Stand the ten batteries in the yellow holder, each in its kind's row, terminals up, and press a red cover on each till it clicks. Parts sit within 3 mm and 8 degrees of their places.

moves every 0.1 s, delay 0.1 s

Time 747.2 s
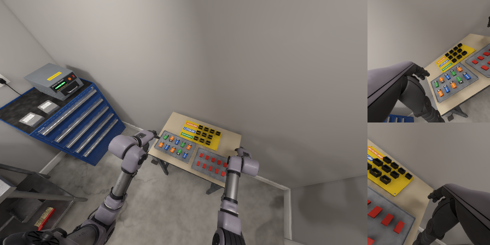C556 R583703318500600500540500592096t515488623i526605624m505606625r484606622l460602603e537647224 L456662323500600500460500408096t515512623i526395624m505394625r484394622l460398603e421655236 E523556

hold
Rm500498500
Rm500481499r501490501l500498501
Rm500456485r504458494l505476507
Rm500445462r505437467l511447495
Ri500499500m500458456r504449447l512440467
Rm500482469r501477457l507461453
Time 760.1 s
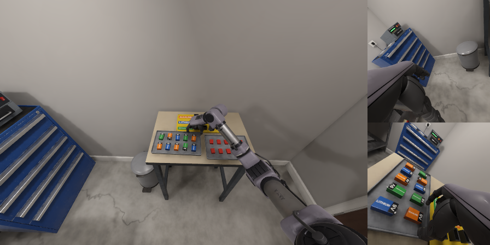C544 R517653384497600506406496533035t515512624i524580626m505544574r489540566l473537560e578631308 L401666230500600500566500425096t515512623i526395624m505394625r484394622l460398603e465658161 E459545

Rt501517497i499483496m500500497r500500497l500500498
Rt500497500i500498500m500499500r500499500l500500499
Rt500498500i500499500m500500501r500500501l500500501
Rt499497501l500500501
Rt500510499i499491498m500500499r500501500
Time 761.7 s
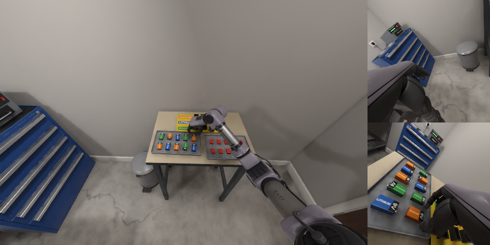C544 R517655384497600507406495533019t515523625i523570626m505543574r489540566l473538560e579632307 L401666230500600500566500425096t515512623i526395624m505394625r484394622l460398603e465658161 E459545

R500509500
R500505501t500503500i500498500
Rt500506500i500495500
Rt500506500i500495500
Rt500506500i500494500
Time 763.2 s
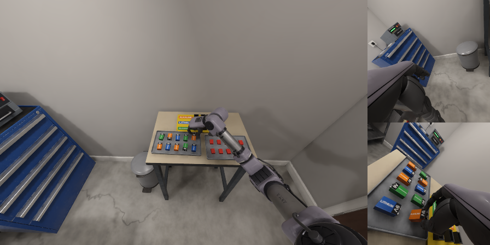C544 R516650381501597523406493532012t515528624i522566625m505543572r489540565l473538558e582634304 L401666230500600500566500425096t515512623i526395624m505394625r484394622l460398603e465658161 E459545

R498502488526499496500
R498504490519499497500
R498505492510500498500
R499504493505500499500
R499503492
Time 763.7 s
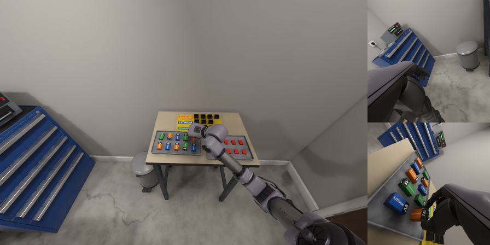C544 R515651377506584554405488528012t515528624i522565625m505543572r489540565l473538558e585644290 L401666230500600500566500425096t515512623i526395624m505394625r484394622l460398603e465658161 E459545

hold
R500501498
hold
hold
R500493503t502503499i500497499 L500500500
R501484507499500500500t502510498i499490498m500500499r500500499l500500499
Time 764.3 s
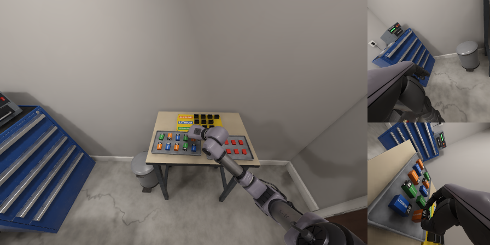C544 R515652375506583555405488528012t514528624i522566625m505543572r489540565l473538558e585645288 L401666230500600500566500425096t515512623i526395624m505394625r484394622l460398603e465658161 E459545

R503480519497500501500t502518495i498483494m500500497r500500497l500500498
R505481531496499501500t502523493i498478492
R507484542496498501500m500500497r500500497l500500498
R508488547496499502500t504522493m500500497r500500497l500500498
R508492548496499502500m500500497l500500498
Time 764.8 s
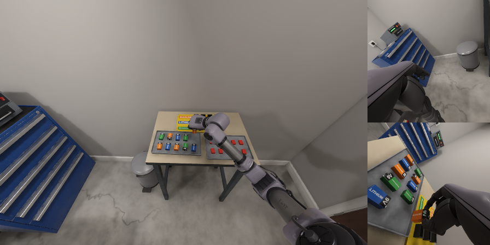C544 R517643387504586550405489527009t513530624i522564625m505543569r489540562l473538556e584636301 L401666230500600500566500425096t515512623i526395624m505394625r484394622l460398603e465658161 E459545

R508494548496499501500t506522493m500500497r500501497l500501498
R508496549496499501500
R508498550496499501500m500500497r500501498l500501498
R508500548496499501500
R506502541497499501500m500501498r500501498l500501498
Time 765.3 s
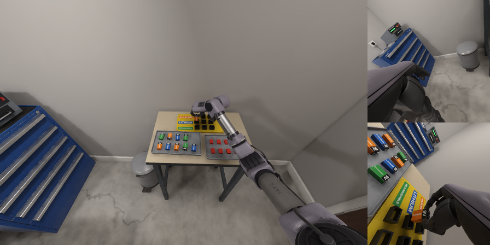C544 R522640414501591542404488527009t514530624i522564625m505544565r488541558l473539553e570622317 L401666230500600500566500425096t515512623i526395624m505394625r484394622l460398603e465658161 E459545

R504505530498499501500
R503507519498499501500
R501506508
hold
hold
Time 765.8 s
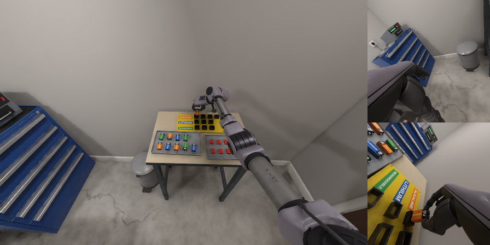C544 R524643428497593538404487525009t514530624i522564625m505544563r488542556l472540551e556604326 L401666230500600500566500425096t515512623i526395624m505394625r484394622l460398603e465658161 E459545

hold
R499502502501499499500
R498505503501498500500
R498506504
R500506505501499500500
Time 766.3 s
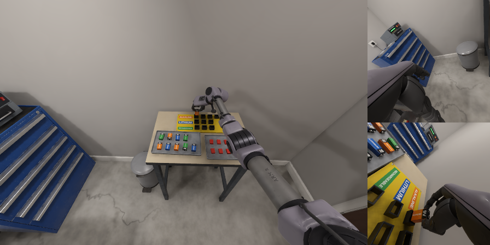C544 R524644429497592539404487524009t514530624i522564625m505544563r488542556l472540551e555603327 L401666230500600500566500425096t515512623i526395624m505394625r484394622l460398603e465658161 E459545

R500504502505500499500t506522492i498478491r500501500l500501500
R499503496509500499500
R500506491510500499500
R500506491510500500500
R500507494
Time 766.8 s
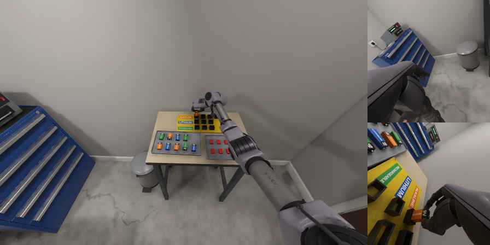C544 R524646429498588548403486522009t514530624i522564625m505544563r488543556l472540551e559612323 L401666230500600500566500425096t515512623i526395624m505394625r484394622l460398603e465658161 E459545

R500508497
R500507498500500500500
R500507498
hold
hold
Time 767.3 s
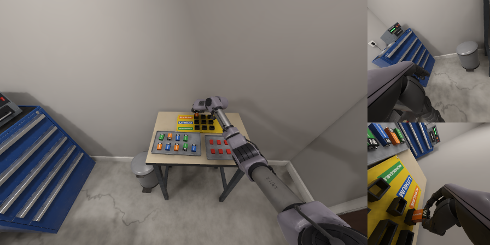C544 R524647428498584554404484521009t514530624i522564625m505544563r488543556l472540551e563617320 L401666230500600500566500425096t515512623i526395624m505394625r484394622l460398603e465658161 E459545

Rt505516495i498483494
Rt502506499i500494499
Rt500499500i500501500
hold
hold
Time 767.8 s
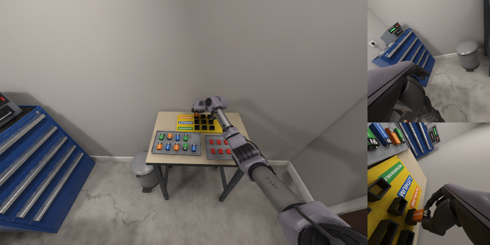C544 R524647428498585553404484521011t513529624i522566626m505544563r488543556l472540551e563617320 L401666230500600500566500425096t515512623i526395624m505394625r484394622l460398603e465658161 E459545

Rt501499500i500500499
Rt500497500i500502500
Rt500495500i500504500
Rt500496500
Rt501497500i500502500m500499504r500499503l500499503
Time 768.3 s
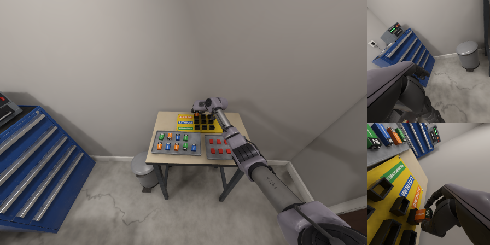C544 R524648427498585553404484521017t513525624i522569625m505544563r488543556l472540551e563617320 L401666230500600500566500425096t515512623i526395624m505394625r484394622l460398603e465658161 E459545

R500498500m500499507r500497506l501498505
R500492500m500499507r500497507l501498506
R500485500m500500506r500499506l500498505
R501483501499498500500m500500504r500500504
R503485501498497500500m500500503r500500503l500500502
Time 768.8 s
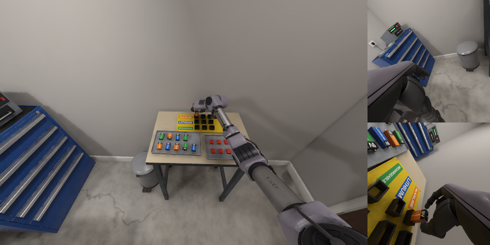C544 R524644427498585553403485521018t514523624i523570625m505543572r489540564l473538558e563617321 L401666230500600500566500425096t515512623i526395624m505394625r484394622l460398603e465658161 E459545

R507490502498497501500
R512496502498496500500t501499500
R514499501498496500500
R513501501
R508502501499499500500
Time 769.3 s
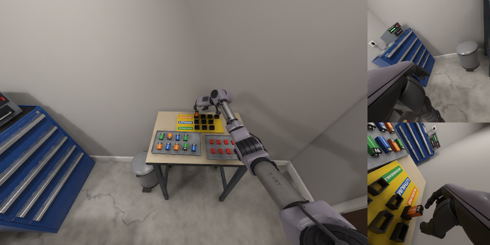C544 R529641428494587550402485515019t515522624i523570625m505543574r489540566l473538559e565611324 L401666230500600500566500425096t515512623i526395624m505394625r484394622l460398603e465658161 E459545

R502506500
R499520498
R499533497
R501530495
R501526493
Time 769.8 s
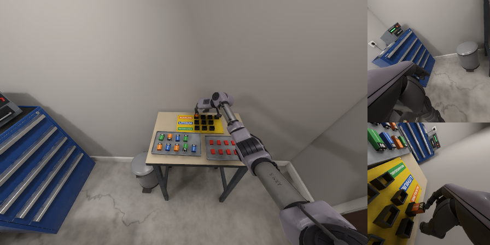C544 R530647428493586550402483514019t515522624i522568624m505543574r489540566l473538559e566612323 L401666230500600500566500425096t515512623i526395624m505394625r484394622l460398603e465659160 E459545

Ri500502502
Ri500502502
hold
Ri500503502
R501515495i500503502
R501507497i500504502
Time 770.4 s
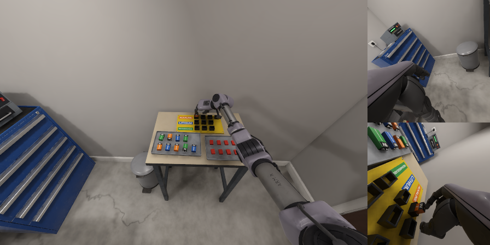C544 R530647428491586550403482514019t515522624i522569625m505543574r489540566l473538559e567613322 L401666230500600500566500425096t515512623i526395624m505394625r484394622l460398603e465658160 E459545

R500499497
R497494492496501498500
R495492484494501499500
R493494473491501499500i500499499
R491498461489502499500i500498499
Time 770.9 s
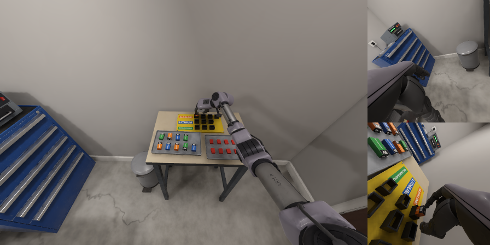C544 R529645424494589545402485516021t515522624i523572627m505543574r489540566l473538559e567613322 L401666230500600500566500425096t515512623i526395624m505394625r484394622l460398603e465658161 E459545

R489501453488502499500i500498499
R488503449488502500500
R488504449488502500500
R488505450488502500500
R488505449487502501500
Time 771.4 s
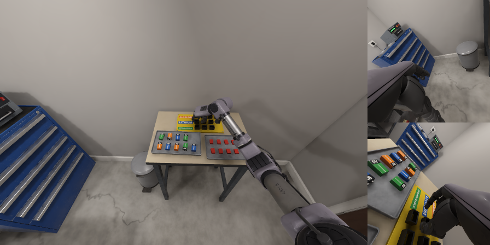C544 R523646399496596526403490522019t515522624i523570626m505543574r489540566l473538559e580625313 L401666230500600500566500425096t515512623i526395624m505394625r484394622l460398603e464658161 E459545

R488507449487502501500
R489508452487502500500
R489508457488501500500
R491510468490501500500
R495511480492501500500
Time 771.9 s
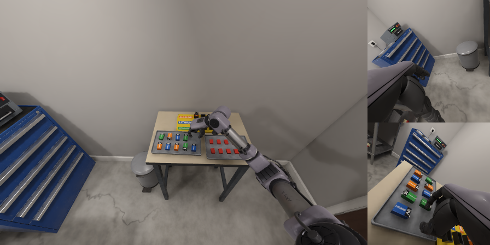C544 R516650370497600503404496528019t515522624i523570626m505543574r489540566l473538559e588631304 L401666230500600500566500425096t515512623i526395624m505394625r484394622l460398603e465658161 E459545

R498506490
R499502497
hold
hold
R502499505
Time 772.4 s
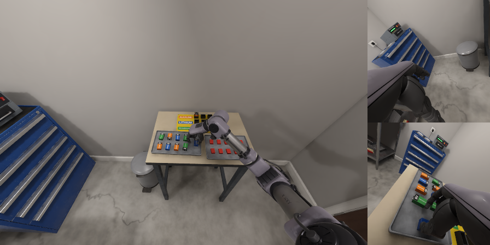C544 R515653366497600498404498529019t515522624i523570626m505543574r489540566l473538559e588632303 L401666230500600500566500425096t515512623i526395624m505394625r484394622l460398603e465658161 E459545

R505498510499500501500
R507498516
R509499520
R508501518
R506503513
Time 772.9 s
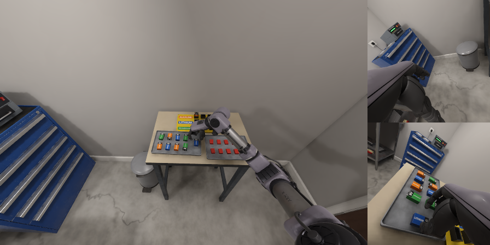C544 R518652372496600496404497529019t515522624i523570626m505543574r489540566l473538559e588630306 L401666230500600500566500425096t515512623i526395624m505394625r484394622l460398603e465658161 E459545

R503503506
hold
hold
R504500495499500496500
R510500491498500492500
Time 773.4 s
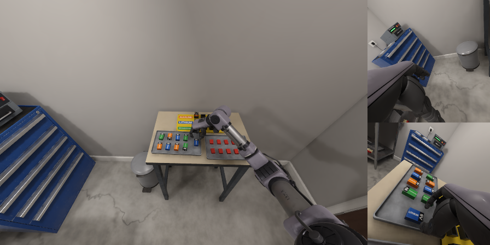C544 R520653376496600497404497529019t515522624i523570626m505543574r489540566l473538559e587629307 L401666230500600500566500425096t515512623i526395624m505394625r484394622l460398603e465658161 E459545

R511500489498500491500
R510501490498499492500
R506504495498499495500
R502506498
R500505499
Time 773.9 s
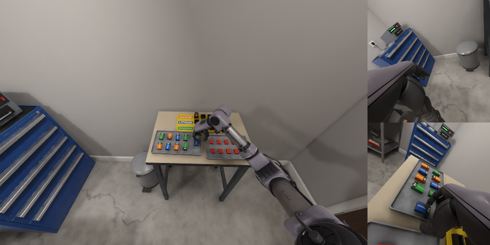C544 R525654371509599493405511528019t515522624i523570626m505543574r489540566l473538559e587629307 L401666230500600500566500425096t515512623i526395624m505394625r484394622l460398603e465658161 E459545

R500504499
R497503500
R493503500
R490503499i500502500
R490501499i501505501
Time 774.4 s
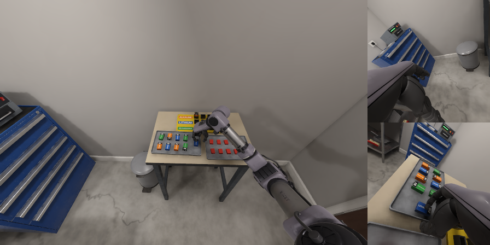C544 R524655371509599493405511528017t515522624i522566625m505543574r489540566l473538559e585630306 L401666230500600500566500425096t515512623i526395624m505394625r484394622l460398603e465658161 E459545

R493498500i501506501
R497495501i501506501
R496495505501501504500
R492496509503501508500i500499500
R491498510503500509500
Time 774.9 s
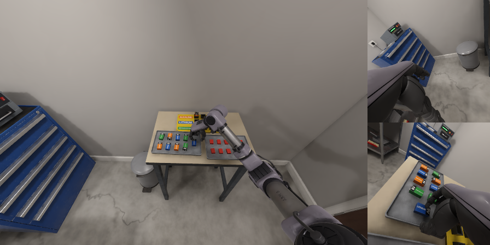C544 R520653372507600493405509529020t515522624i523572626m505543574r489540566l473538559e581631307 L401666230500600500566500425096t515512623i526395624m505394625r484394622l460398603e465658161 E459545

R492499509502500508500
R495499506
R498500502501500502500
R500500500
hold
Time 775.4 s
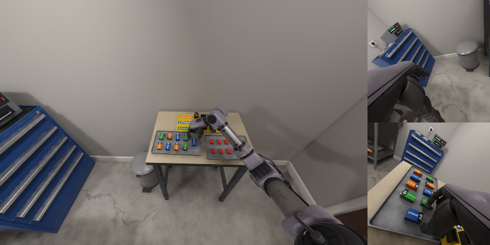C544 R516653376496600497404497529020t515522624i523571626m505543574r489540566l473538559e582630307 L401666230500600500566500425096t515512623i526395624m505394625r484394622l460398603e465658161 E459545

hold
hold
R499506499500499500500
R499511499500498500500
R500513499
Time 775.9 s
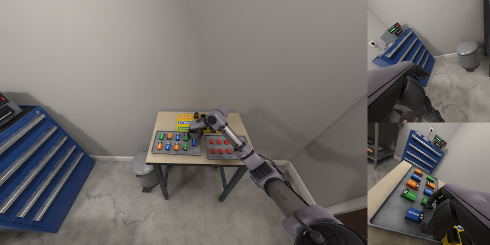C544 R516654376496600497404497528020t515522624i523571626m505543574r489540566l473538559e582631307 L401666230500600500566500425096t515512623i526395624m505394625r484394622l460398603e465658161 E459545

R500513500
R500509500
R500505500i500498500
Rt500504501i500495500
Ri500495500
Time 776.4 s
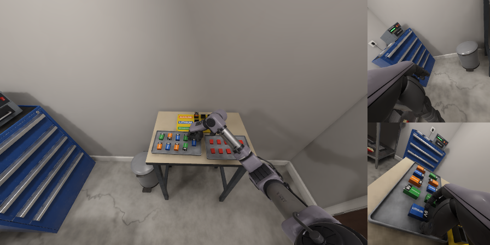C544 R516659376496600497404497527019t515522624i522570626m505543574r489540566l473538559e582632306 L401666230500600500566500425096t515512623i526395624m505394625r484394622l460398603e465658161 E459545

Ri500495500
Rt500505500i500495500
Rt500506500i500494500
Rt500502499i500498499
Rt500502499r500500499l500500499
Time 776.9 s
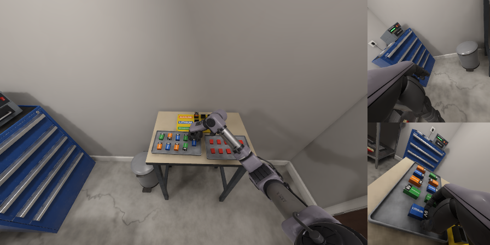C544 R516659376496600497404497527012t515527625i522564626m505543574r489540566l473538559e582632306 L401666230500600500566500425096t515512623i526395624m505394625r484394622l460398603e465658161 E459545

R500499500m500500499
R500493499
R500485497
R499482495503500499500
R499483493507500499500
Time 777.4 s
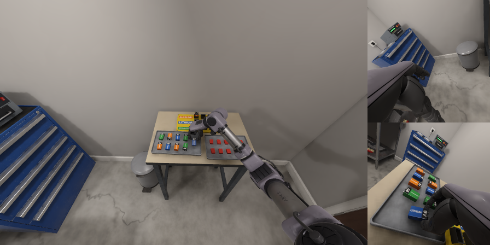C544 R516654375497600499404497527012t515527624i522564625m505543573r489540565l473538558e583631306 L401666230500600500566500425096t515512623i526395624m505394625r484394622l460398603e465658161 E459545

R499490490515500498500
R499495488523500498500
R499499487526500498500
R499501488526500498500
R499504490520499498500
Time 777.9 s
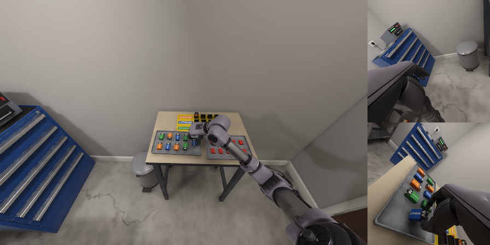C544 R516650370500593538404490525012t515527624i522564625m505543573r489540565l473538558e591638295 L401666230500600500566500425096t515512623i526395624m505394625r484394622l460398603e465658161 E459545

R499505492510499499500
R499503493500500500500
R499502493493500500500
R500501496493500500500
hold
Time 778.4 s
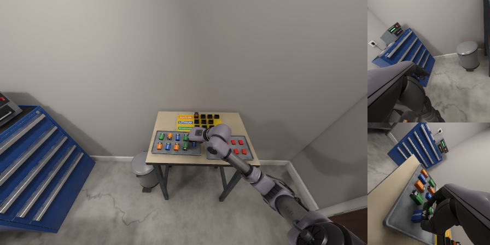C544 R515652366501592540403490524012t514527624i522564625m505543573r489540565l473538558e592640291 L401666230500600500566500425096t515512623i526395624m505394625r484394622l460398603e465658161 E459545

R500500500
hold
R500499501t502504499i500496499
R501493506t502510497i499490497m500500498r500501498l500500499
R502486513499500501500t503518495i499482494m500500497r500500497l500500498
R504483527498500501500t502523493i498478491m500500497r500500497
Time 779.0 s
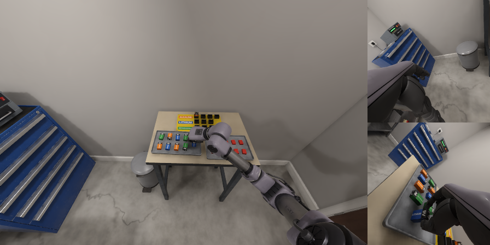C544 R515651367501592539403491524011t515528624i522564625m505543572r489540564l473538558e592639293 L401666230500600500566500425096t515512623i526395624m505394625r484394622l460398603e465658161 E459545

R506484540497500501500t503522493m500500497r500500497l500500498
R508486547497500501500m500500497r500500497l500500498
R508489550497500501500m500500497l500500498
R508491551m500500497r500501497l500500498
R508493551498500500500
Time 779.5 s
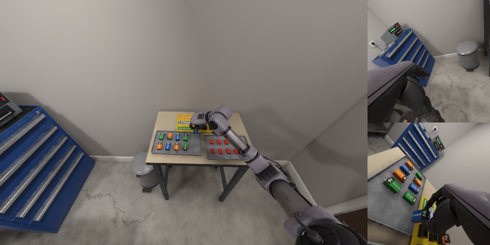C544 R519643388499594534404490524009t513529624i522563625m505543567r489540560l473538555e586630307 L401666230500600500566500425096t515512623i526395624m505394625r484394622l460398603e465658161 E459545

R508495549497500500500t505522493m500500497r500501498l500501498
R507497545497500501500
R505502533t506522493m500501498r500501498l500501498
R503506521499501500500
R501506509
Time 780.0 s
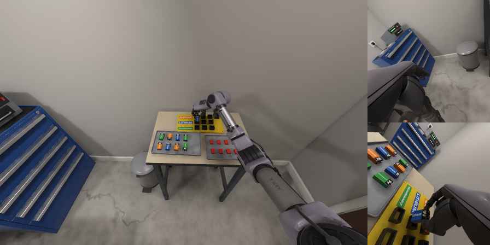C544 R523641412497596529404490524009t514529624i522563625m505544564r488542557l473539552e568618320 L401666230500600500566500425096t515512623i526395624m505394625r484394622l460398603e465658161 E459545

Rm500501499r500501500l500501499
R500501500
hold
hold
hold
R500503501502498500500
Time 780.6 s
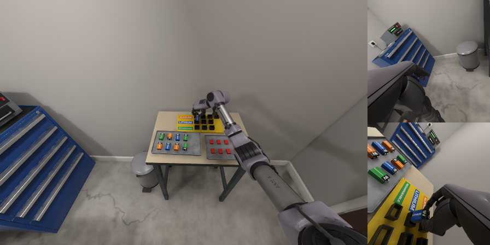C544 R523643415498596528404490525010t514529624i522563625m505545562r488543556l472540551e565616321 L401666230500600500566500425096t515512623i526395624m505394625r484394622l460398603e465658161 E459545

R500506503503496500500
R500507505502497500500
R499506506502499500500
R499505501506500500500
R500503495511500499500
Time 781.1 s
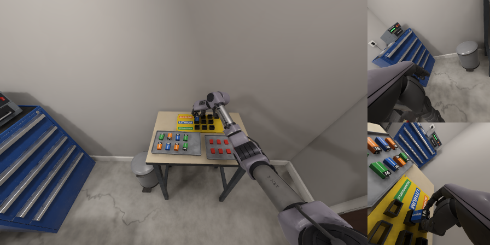C544 R523645417496595532403489521010t514529624i522563625m505545562r488543556l472540551e564615321 L401666230500600500566500425096t515512623i526395624m505394625r484394622l460398603e465658161 E459545

R501504491514500499500
R500505491513500500500
R500506494508500500500
R501507497
R501506499
